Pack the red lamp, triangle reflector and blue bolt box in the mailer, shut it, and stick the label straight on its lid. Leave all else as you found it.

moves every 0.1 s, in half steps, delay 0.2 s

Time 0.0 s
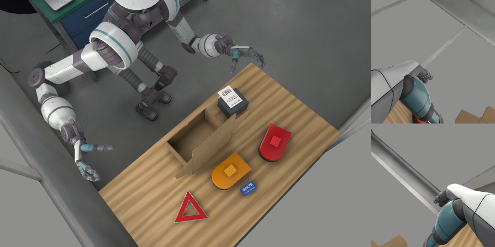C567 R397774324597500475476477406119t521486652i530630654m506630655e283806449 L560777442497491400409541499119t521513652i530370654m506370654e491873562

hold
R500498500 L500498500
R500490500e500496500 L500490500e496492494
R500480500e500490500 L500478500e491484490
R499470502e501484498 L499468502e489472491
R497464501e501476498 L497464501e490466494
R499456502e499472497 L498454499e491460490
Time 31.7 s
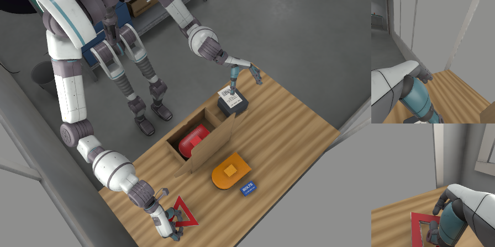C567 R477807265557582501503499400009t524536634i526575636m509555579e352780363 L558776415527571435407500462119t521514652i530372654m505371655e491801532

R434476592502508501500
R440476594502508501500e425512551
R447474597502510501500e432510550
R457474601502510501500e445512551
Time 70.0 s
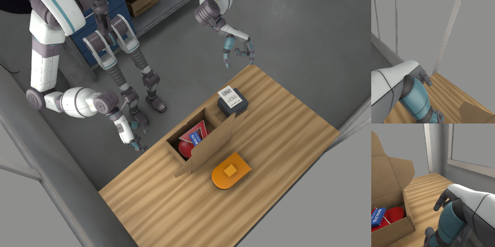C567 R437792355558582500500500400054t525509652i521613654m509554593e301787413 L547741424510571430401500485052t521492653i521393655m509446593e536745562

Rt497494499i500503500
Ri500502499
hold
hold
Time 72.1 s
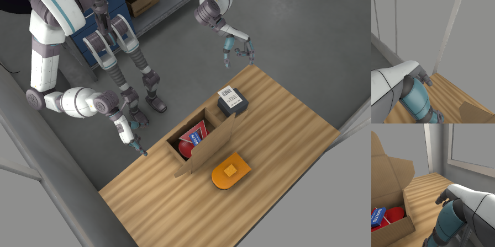C567 R438792354558582501501500400079t521490653i521624654m509554593e302787412 L547741423509571430401500487051t521491653i521394655m509446593e536745562

R526464446502486496500t500511500i500489500 L520518446500530500500t500489500i501511500
R529458434500484494500t500511500i500489500e516468433 L524522436500534500500t500490500i501512500
R532454427500484494500t500511500i500489500e521464428 L527522429498536499500t500491500i501511500e507494483
R533452425500484494500t500511500i500488500e524462430 L527524429498538499500t500491500i500505500
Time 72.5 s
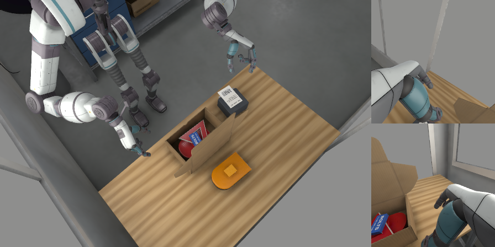C567 R443786345559580506509501400056t521505653i521608654m509554593e305783401 L550744414497571430400500504033t521479653i522407655m509446593e536745560

R535450424500484494500t500511500i501489500 L527524429498538499500t500491500i500505500
R535450424500482494500t500511500i501489500 L526524431500538500500t501500500i500502500
R535450424501482492500t500510500i501489500 L524526430499538502500t501497499i501508499m500500498
R535448424501482492500t500509500i501490500 L521522433497536501500t500498500i500502500m500500501
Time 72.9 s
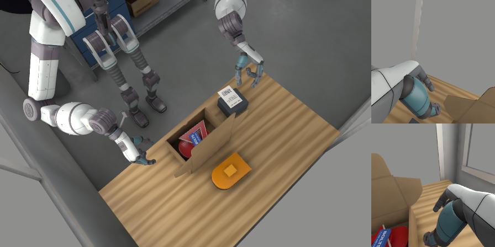C567 R450776331561578514520501402036t521518653i522594655m509554593e311775387 L555749399479571433405500530018t521469654i522415655m509446593e538744554

R538452427502482494500t500509500i500495500 L516524444498532499500t500497500i500501500m500500501
R543450431500482494500t500501500i500499500 L512518455498528499500t500494499i500503499m500500498
R545452438501482492500t501502499i501496499m500500499 L506514470500520500500t500499500i500499500m500499500
R544456445501482492500t500499500i500499500m500500501 L502508484497512501500
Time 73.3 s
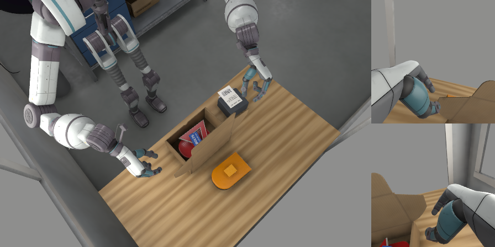C567 R458766316561575523533502406020t521529653i523584655m509554593e321768375 L558754387463571440415500552015t522467653i523418655m509446593e540743544

R540464456501482492500t500504500i500498500 L499504493m500500502
R533472466500484494500m500500501 L501502498500502500500
R524482479500488496500t500504500 L500500500
R516490487500492496500t500503500i500497500m500500499
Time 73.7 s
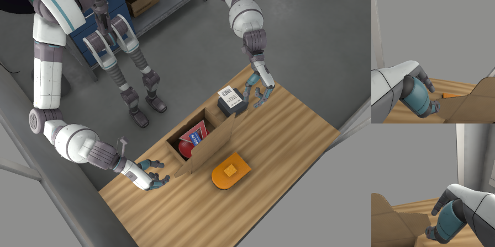C567 R467757306562572532546501411018t521530653i523583655m509554593e332763368 L558756384458570442419500559014t521466653i523418655m509445593e540743542

Rt500501500i500500501
Rt500501500i500499500
R500498500i500501500
Rm500500501
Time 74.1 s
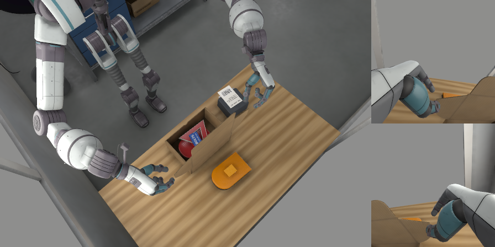C567 R470756304561570536550500413014t522533653i523582655m509554592e335763367 L558756384458571443419500559014t521466653i523418655m509446593e540743542

R502500501t500501500i500498500 Lt500498500i500501500
R505506504t500504500i501495500 L496506494t500494500i500504500
R510512506 L491512490
R518522509t499504500 L485520483i500504500
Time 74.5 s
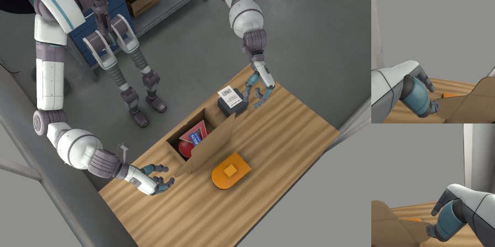C567 R470756304562570535550500413012t522534653i523580655m509554593e335763367 L558756384458571443419500559012t522465653i523418655m509446593e540743542

R523526512t499500500i500499500 L485524479t500499500i500501500
R523530514t500503499i500496499m500500498 L484528476t500496499i500504499m500500498
R521526513t500501500i499500500m499500500 L485524479t500499500i500502500m499500500e495510485
R515520511i500499500 L489518485t500498499m500500499
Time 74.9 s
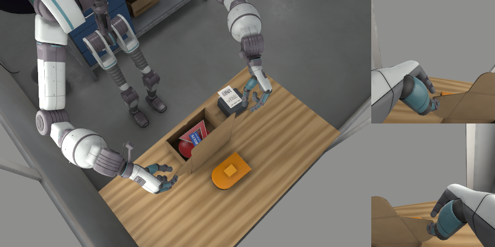C567 R474761307562571535550500413007t521537653i524576655m509554593e337765368 L555761380458571443419500559006t522460653i523422655m509446593e539746538

R510512506t501504499i501496499m500500499 L493510491t500495499i500504499m500500497
Rt500500501i500501500m501500500 L495506496t500501500i500499500m500500501
Rt500501500i500499500 Li500499501
R500500500t500504499i500497499m500500498
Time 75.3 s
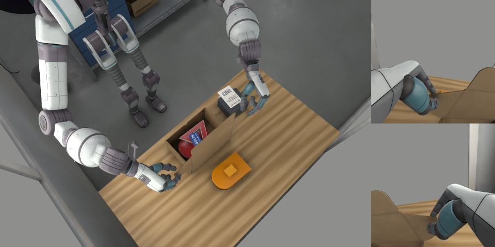C567 R477764308562570535550500413003t522541652i524573654m509554592e338767369 L554763377458571443419500559000t522456652i524426654m509446591e538747536

Rt500501500i500501500m499500500
Ri500501501 Lt500500501i500502500
Rt500502501i500500501m500500502 Lt500496500i501506499
Li501507499
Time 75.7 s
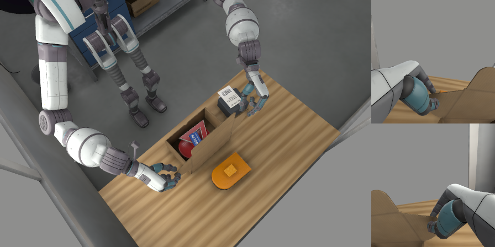C567 R477764308562570535550500413003t522541653i524574654m508554592e338767369 L554763377458571443419500559005t521460653i524423655m508446593e538747536

Rt500505500i500495500 Lt500495500i501506500
Rt499505500i500496500 Lt500496500i500504500
Rt500505500i501496500 Lt500496500i500504500
Rt500504500i501495500 Lt500496500i501505500
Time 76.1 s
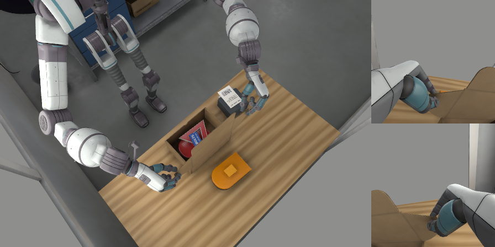C567 R477764308562570535550500413000t522545653i524571655m509554593e338767369 L554763377458571443419500559000t522455653i525430655m508446593e538747536

Rt500505500i500495500 Lt500496500
Rt500503499i500497499 Lt500497499i501504499m500500499
Rt501509496i501491496m500500497 Lt500490496i501510495m500500496
Rt502515494i503485493m500499496 Lt501484494i502516493
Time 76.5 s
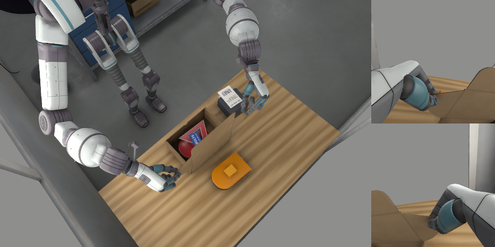C567 R477763308562570535550500413000t521548654i524568656m509554593e338767369 L554763378458571443419500559000t522453654i525433656m508446593e538747536

Rt502517493i503484493 Lt502483494m500500496
Rm500500496 Li503516494m500500496
Rt502516494m500500496 Lm500500496
Rm500500496 Lm500500496
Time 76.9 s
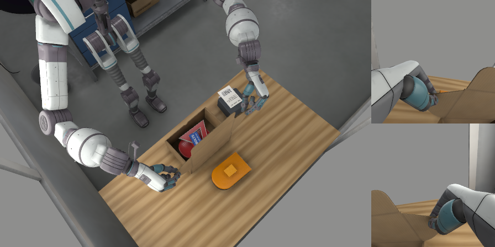C567 R477764308562570535550500413000t521550652i525567654m509554589e339767369 L554763377458571443419500559000t522451653i525434655m508446588e538747536

Rm500500496 Lm501500496
hold
Rm500500496 L499500502m500500496
R498498506500504500500 L494502504500496500500
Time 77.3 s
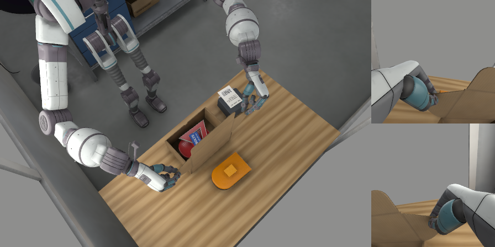C567 R477764308562570535550500413000t521550652i525567654m509554584e339767369 L554763377458571443419500559000t522451653i525434655m509445583e538747536

R495500513500508500500m500500496 L488504508500490500500m500499497
R489500526500516500500 L476504516500484500500
R487500536500522500500 L466502521500478500500
R486500544500528500500t503515495i503484494m500502499 L458502519500472500500
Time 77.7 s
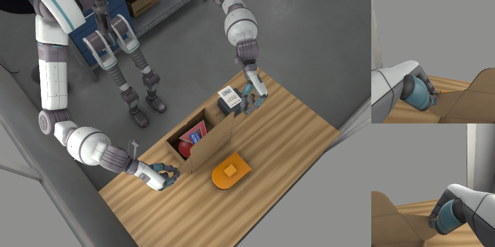C567 R476764310563571533546500411000t521550652i525567654m509554580e338768370 L553764378461571441417500555000t522451653i525434655m509445580e538748537

R489500547500530500500 L455500516500470500500
R495502550500530500500 L450502512500468500500
R502502553502530501500 L448500507497468501500e474540483
R506504554502532501500 L445502503497468501500
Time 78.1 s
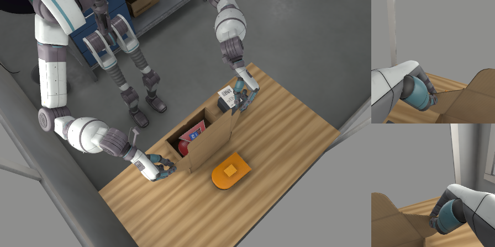C567 R472763317569571517525500403000t519552652i525569655m509556579e333775378 L545764383476571434406500535000t520450652i525433655m509444579e533756540

R509500553500532500500 L448500500500468500500
R510502549500532500500e538538535 L450502497500468500500
R513502547500532500500 L451502493500468500500
R517502544500532500500 L453502489500468500500
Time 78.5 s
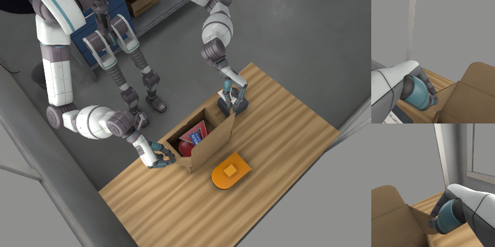C567 R472764326571570501502500400000t522550653i525569655m509556579e338783386 L536764384491570430401500512000t522451653i525432655m509444579e527764533

R523502544499532502500 L454500486502468501500e467530426
R526502541501532503500 L456500482502468501500e466526419
R531502541502530501500 L458500476500468500500e463522416
R531502534500524500500 L461500473500476500500
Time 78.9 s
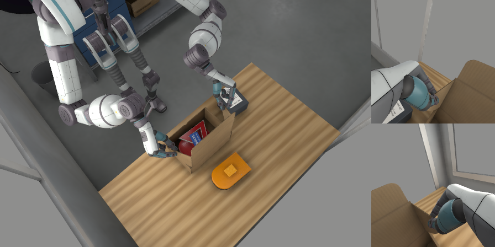C567 R475763333569571485479500402000t523549653i525569655m509556579e350790393 L529764382508571430401500489000t523452653i525432655m509444579e521771520

R531502530500516500500 L464500472500484500500
R528502522499508502500 L473500476502492501500
R522502515 L482500482
L489500489
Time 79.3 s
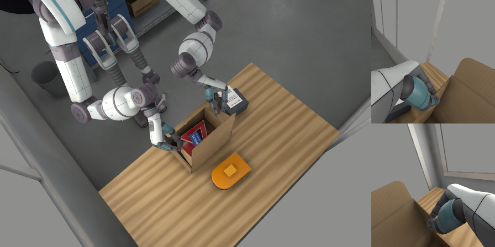C567 R480763338567570475465500406000t524548653i525570655m509556579e362793397 L523764377518571431403500475000t525453654i525431655m509444579e515774507

R509504506
hold
Rt496517494i503481493 Lt496483493i503520492m500500499
L493502495
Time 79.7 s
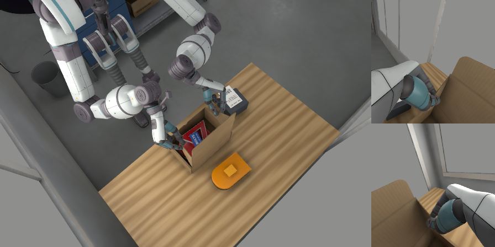C567 R481763339566571474464499407000t526549653i525570655m509556579e363793398 L523764377519571432404500474000t526453654i525431656m509444579e514774506

R503506508501496498500 L490504498496504498500
R497512514498496495500e475506509 L485508505494504498500
R489520521493496491500t495516494e455514520 L478516512491506494500
R484528528487496488500e441520532 L473524519487506490500
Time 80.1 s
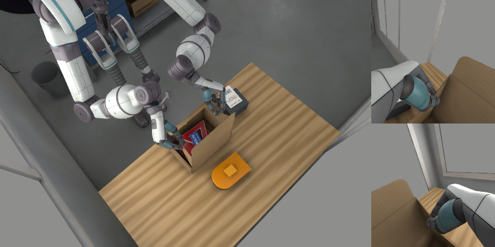C567 R480764340567570473464499407000t526548653i525570655m509556579e361794398 L522764377520569431404501473000t525453653i524431655m509444579e514775507

R483536532486496488500 L469532524484504487500
R482538534486496486500 L470536525484504487500e491522555
R483542530486496486500t494516494 L470540520484504487500e491520555
R482544527485496485500 L472542521484504487500e489518554
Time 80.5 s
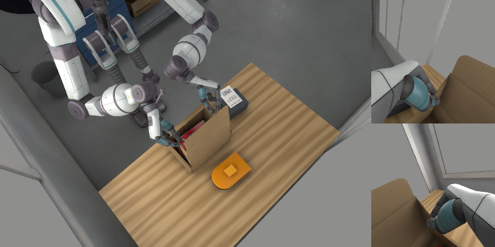C567 R476769345572561467464493407000t525548653i525570655m509556579e349798406 L518769382526561425404508473000t525454653i524431655m509444579e512780516

R483548526485496485500 L476544521485506489500t496482494
R484550524486494486500 L478546521485506489500
R484550519486494488500e438506542 L485548522486504488500
R481552514486496488500e441504539 L489550521486504488500
